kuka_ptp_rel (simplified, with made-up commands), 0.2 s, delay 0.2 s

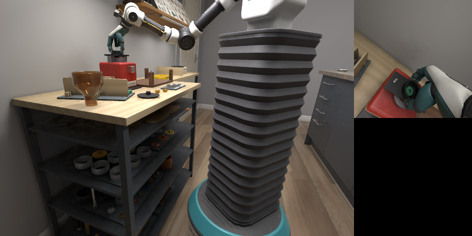R joints 26 38 86 11 -86 43, 503 -549 1046, 0 0 -100, 64 -77 0, 46, tips 15 15 125, 24 77 126, 6 77 125, -10 40 64, -21 40 57. Torso joints 454. Base. Camera 720 560 1025, -46 -83 -32, -88 48 2

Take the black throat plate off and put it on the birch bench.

PTP_REL {A1 1.05, A2 0.68, A3 1.70, A4 0.65, A5 -2.61, A6 -0.17}
GRIP(31.5)
SET_ring({ring_x 0.0, ring_y -0.1, ring_z -1.2})
SET_little({little_x 0.0, little_y -0.1, little_z -1.2})
